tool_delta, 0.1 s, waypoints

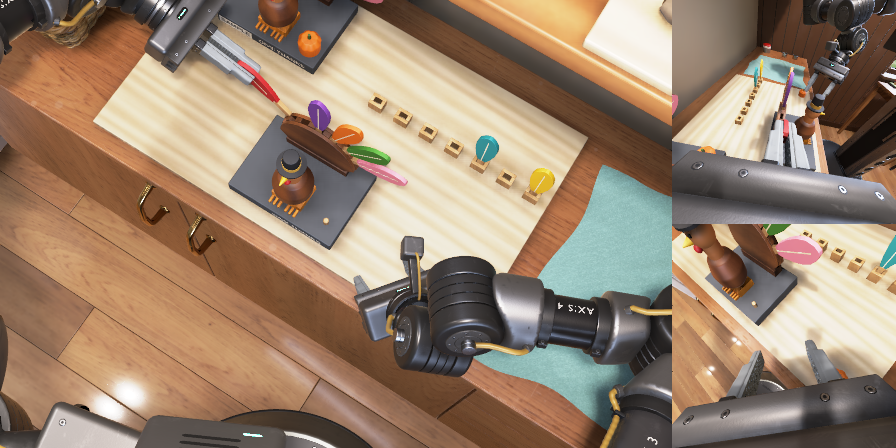R 78 1197 280, -20 82 54, 94 0 35, 58. L -101 1103 529, 79 36 -50, -53 0 -85, 5. Camera 1278, 1 96 28, 100 -1 0

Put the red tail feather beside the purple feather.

R499500500501501499500 L501500499500498500495
